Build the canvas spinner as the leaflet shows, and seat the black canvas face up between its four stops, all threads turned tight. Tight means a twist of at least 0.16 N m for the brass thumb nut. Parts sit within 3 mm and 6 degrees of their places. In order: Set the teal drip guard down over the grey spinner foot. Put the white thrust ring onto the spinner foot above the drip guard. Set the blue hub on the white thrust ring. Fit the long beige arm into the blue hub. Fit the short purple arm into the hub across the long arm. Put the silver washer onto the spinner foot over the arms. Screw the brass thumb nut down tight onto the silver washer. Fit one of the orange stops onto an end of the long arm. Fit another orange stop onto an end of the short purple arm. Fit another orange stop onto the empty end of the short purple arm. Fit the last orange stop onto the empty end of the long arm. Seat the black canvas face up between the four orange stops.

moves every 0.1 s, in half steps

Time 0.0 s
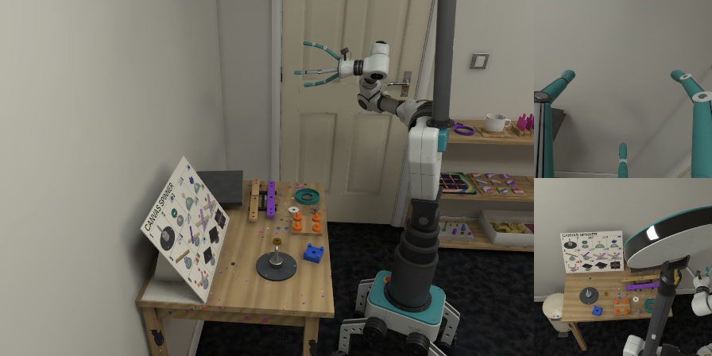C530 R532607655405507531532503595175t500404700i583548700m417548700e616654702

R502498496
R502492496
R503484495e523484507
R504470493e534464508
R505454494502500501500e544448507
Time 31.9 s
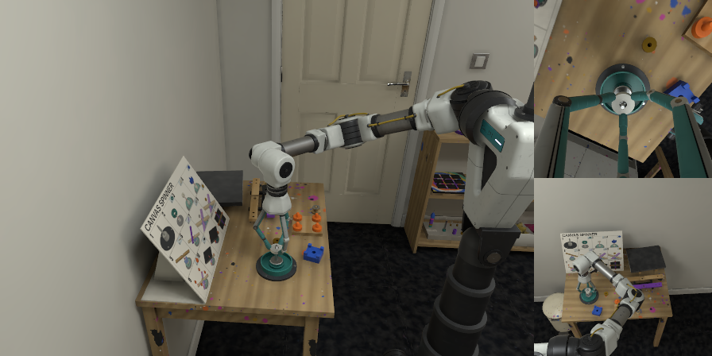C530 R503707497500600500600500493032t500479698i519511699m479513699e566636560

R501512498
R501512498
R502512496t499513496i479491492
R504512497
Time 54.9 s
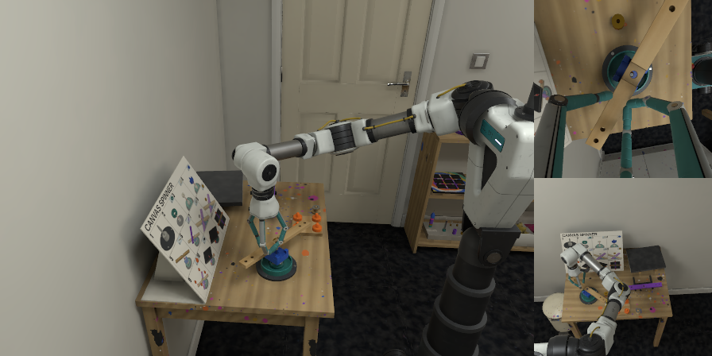C530 R497699486507600506572500431020t500474698i504511695m496511695e556634543

R495502497504506497500
R499504497
R503508499
R503510499
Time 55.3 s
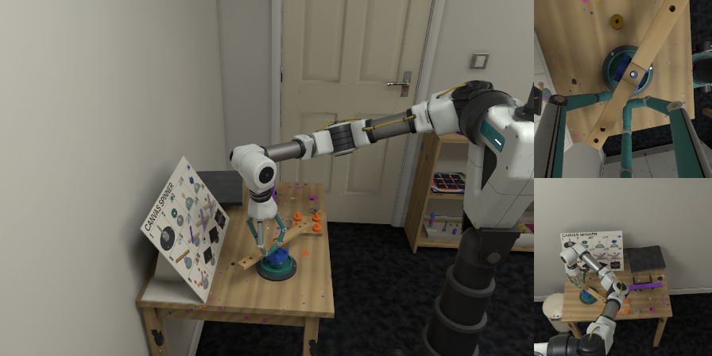C530 R496701485507599507571500429020t500474698i504511695m496511695e555634542

R503512499
R501512498
R501512498
R502512496
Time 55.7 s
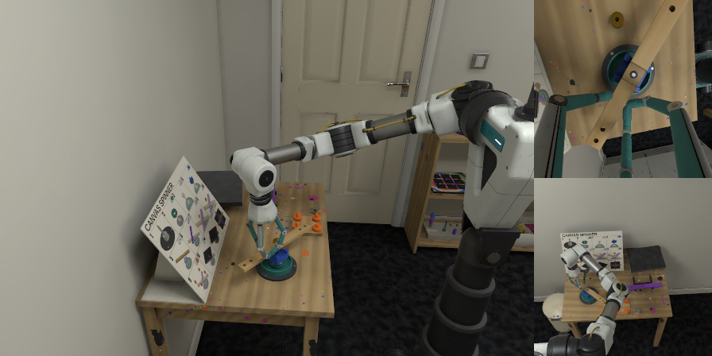C530 R496703486508599507571500429020t500474698i504511695m496511695e556635542

R502510496
R504510497
R503510499
R503512499t500530491m518477488
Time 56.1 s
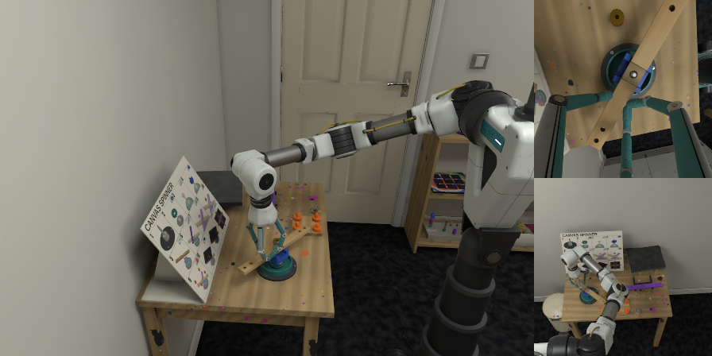C530 R496706486507599507571500429020t500474698i504511695m496511695e556636541

R501512498
R501512498
R502512496t500531490i481481489m520480488
R504510497
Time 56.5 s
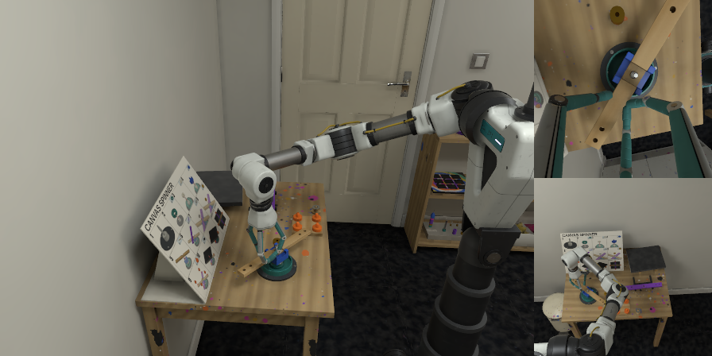C530 R496708486507599507571500429020t500474699i504510695m496510695e556637541

hold
hold
hold
Rt500524493i485486492m516485492
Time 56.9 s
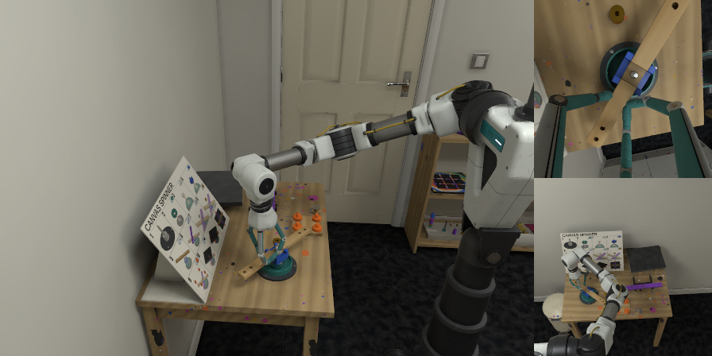C530 R496709485507599507571500429020t500474699i504510695m496510695e557637541

Rt500508498i495495498m505495498
R501498498t500499500i501500500m499500500
Rt500499500i501500500m499500500
R501498498t500498500i501500500m499500500
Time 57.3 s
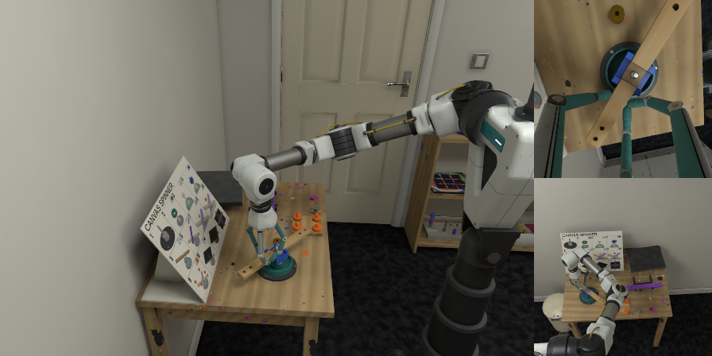C530 R496709486507599507571500429024t500471699i506512696m494512696e557637541

Rt500498500i502501500m498501500
Rt500495500i508503501m492503501
Rt500491500i520506502m482505502
Rt500494501i518504503m482504503
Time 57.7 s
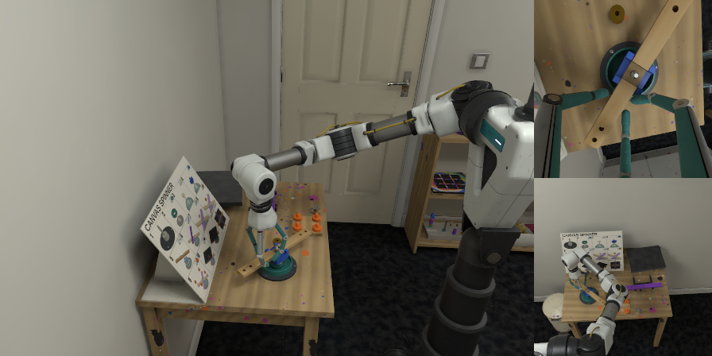C530 R496709485507599507571500429043t500463699i517516697m482516698e557637541

Rt500498500i514502502m487502502
Rt500503500i513501502m492499501
R502498501499500502500t500504500i514502503m494498501
R500498500t500504500i516502503
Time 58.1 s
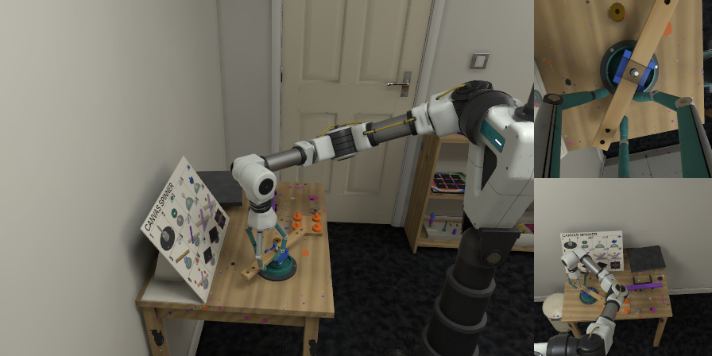C530 R496709485507600507571500429050t500466699i520515698m471518700e556637541

R500498500496500503500i517502503
R500498500496500503500t500501500i518502503m498497500
R502498501495500504500i518502503
R502498501i518503502m498496500
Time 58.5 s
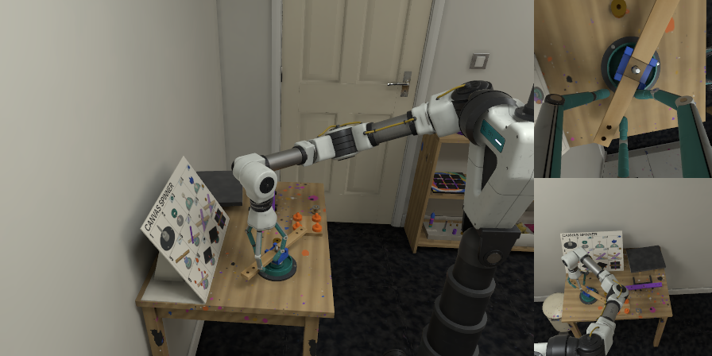C530 R495708484505600504571499429051t500467699i525515699m470518700e557638542

R502498501497500505500i518503502m499496500
R500500500497500505500i518504502
R500500500497500505500m500496499
R502500501496500503500i517504501m500495499
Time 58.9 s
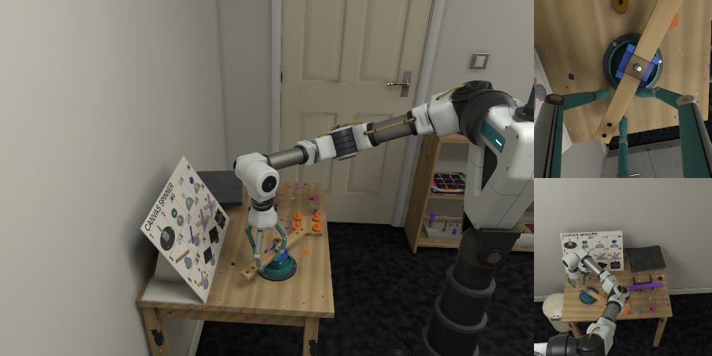C530 R494708483502600502571500429053t500467699i529516700m471517700e558638543

R502498501496500503500
R502496501496500503500
R502488501498500504500i514504501
R503474504
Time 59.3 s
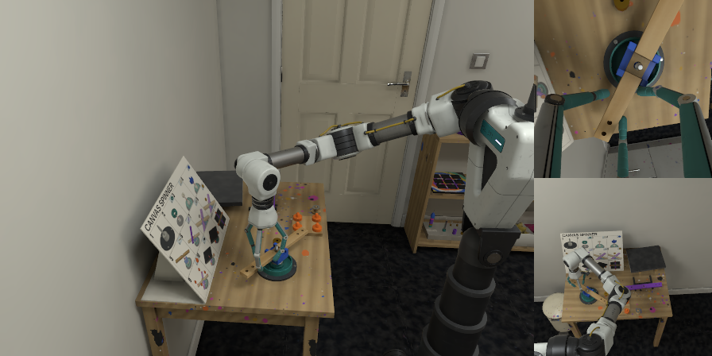C530 R494707483501600500571499430054t500467699i531516700m471516699e559638544

R503448513i512504501
R504430531500498500500m500497500e502480528
R508442572500486500500i499500500m501500500
R512470609500472500500i489498499m501503500
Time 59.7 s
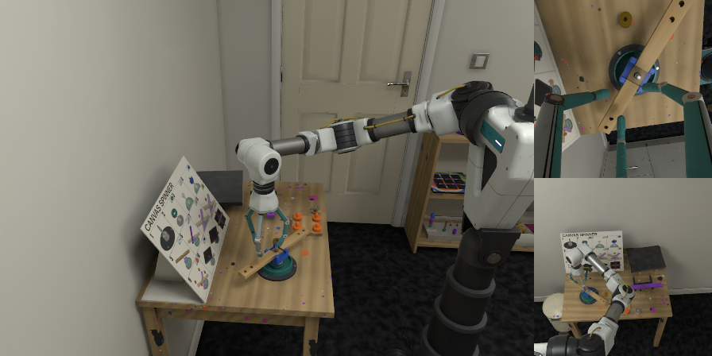C530 R494698490500600500574500433060t500467699i540519701m471513699e559636549

R516498641500464500500i487497499
R516514650500462500500
R517522652500464500500
R516524650500464500500
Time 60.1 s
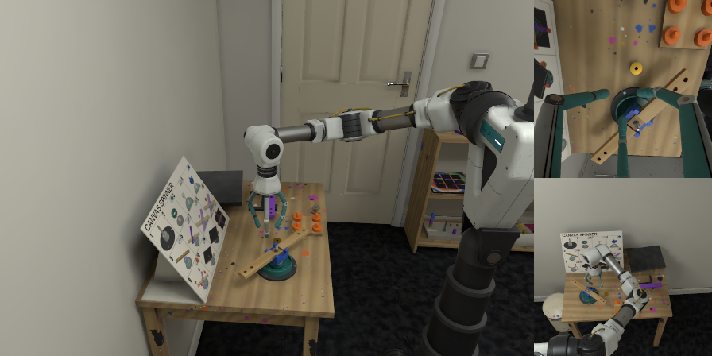C530 R497701516500600500587500450053t500467699i529517700m471516699e569633565

R516526650500464500500
R516526650500464500500
R515524651502464501500
R517524652502464501500
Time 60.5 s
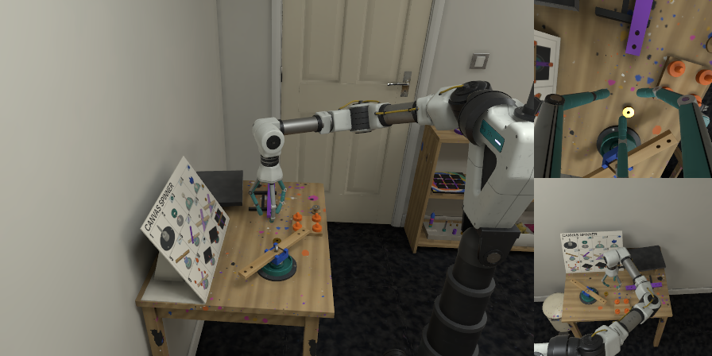C530 R499705542500600500595500470053t500467699i529517700m471516699e579630577

R517524652502464501500
R516526650500464500500
R516528641500464500500
R515532624502468501500
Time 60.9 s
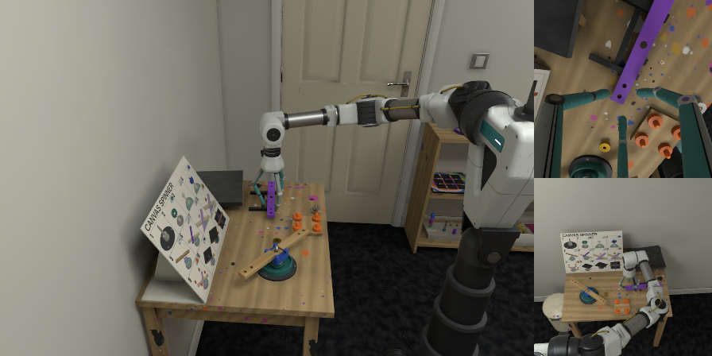C530 R501711568501600499600499491053t500467699i529517700m471516699e587628585

R512532591502476501500
R508530560
R503518529
R502508510
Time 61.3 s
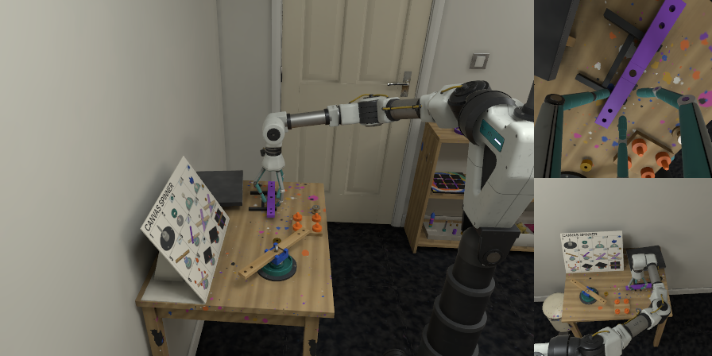C530 R502716579500600500600500499053t500467699i529517700m471516699e590628586

R503500499
hold
hold
hold
R502506496t500497500i502501499m498502500
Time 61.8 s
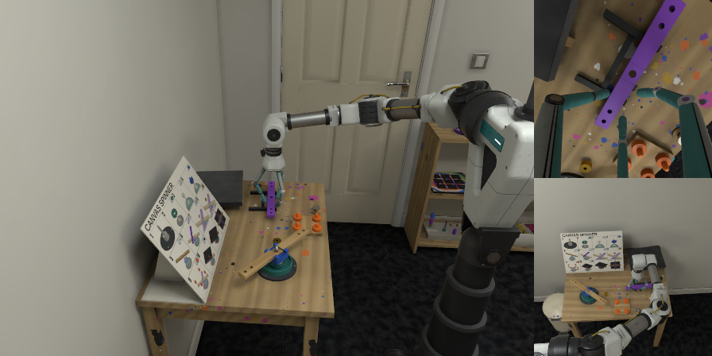C530 R502716579500600500600500499053t500467699i529517700m471516699e590628586

R502514496
R502520496i501501500
R500518496
R500512496
